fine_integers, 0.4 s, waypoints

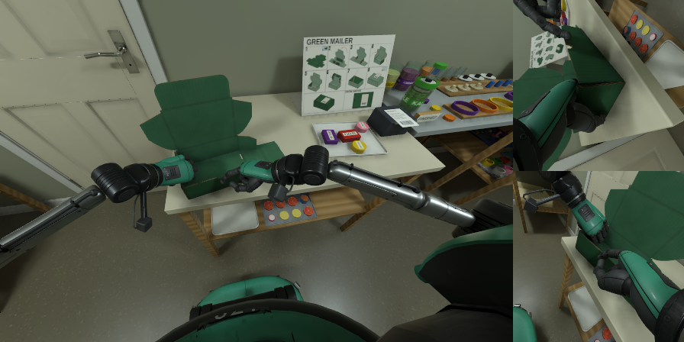R 381 -34 59, -7 34 -94, 76 63 17, 0, tips 33 78 95, 29 109 121, 5 40 64, -10 38 59, -22 37 55. L 500 143 24, 62 17 -76, -18 98 7, 6, tips 13 -37 124, 21 -58 125, 5 -57 125, -13 -56 123, -27 -61 109. Base. Head -11 45. Camera 137 -16 478, 59 -14 -79, -19 -98 3
38108,-3408,5851,-12002,-26488,-4184,0,3298,7823,9473,2891,10941,12096,514,4020,6415,-1000,3752,5881,-2207,3704,5465,49967,14270,2391,-1921,24394,1692,566,1277,-3696,12413,2051,-5801,12468,461,-5722,12465,-1313,-5622,12260,-2732,-6114,10883,0,0,0,-1931,7833

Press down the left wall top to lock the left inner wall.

39361,-2705,5093,-11995,-26499,-4180,0,3297,7750,9445,2895,10944,12093,510,3938,6451,-1006,3764,5902,-2188,3707,5454,49974,14276,2390,-1925,24396,1686,0,1372,-4490,12233,2037,-5395,12334,404,-5398,12366,-1298,-5501,12225,-2728,-6074,10880,2,-9,-3,-1922,7833
